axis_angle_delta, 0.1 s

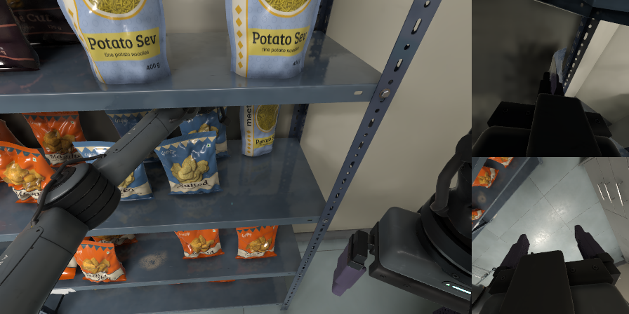R 383 -86 289, 0 0 -100, 0 -100 0, 94. L 900 281 266, 93 -35 -12, -35 -94 0, 6. Base. Head 25 41. Camera 236 35 575, 68 32 -66, 42 -91 0

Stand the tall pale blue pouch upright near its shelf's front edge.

right position: 0.0 0.0 0.0
left position: 0.1 -1.8 2.1; rotation: -0.30 -0.95 0.07 3.4; gripper: 0.3
base: 0.0 0.0 0.0
